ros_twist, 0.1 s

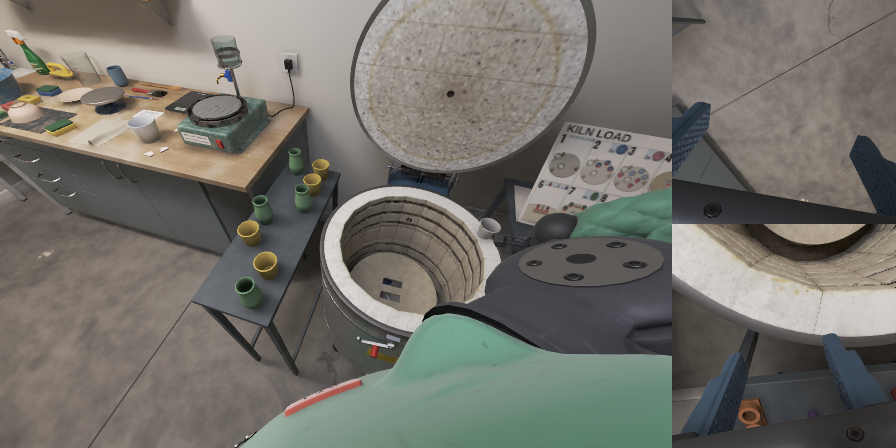R 180 -633 613, 0 0 -100, 76 -65 0, 60. L 591 692 1053, 0 0 -100, 0 100 0, 110. Base. Head -30 50. Camera 121 -38 1268, 55 -32 -77, -50 -87 0

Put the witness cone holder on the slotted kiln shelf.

right_twist: {linear: {x: -0.223, y: -0.080, z: -0.008}, angular: {x: 0.00, y: -0.02, z: 0.06}}
right_gripper: {position: 0.060}
left_twist: {linear: {x: 0.000, y: 0.000, z: 0.000}, angular: {x: 0.00, y: 0.00, z: 0.00}}
left_gripper: {position: 0.110}
cmd_vel: {linear: {x: 0.000, y: 0.000}, angular: {z: 0.00}}
head: {pan: 0.00, tilt: 0.00}
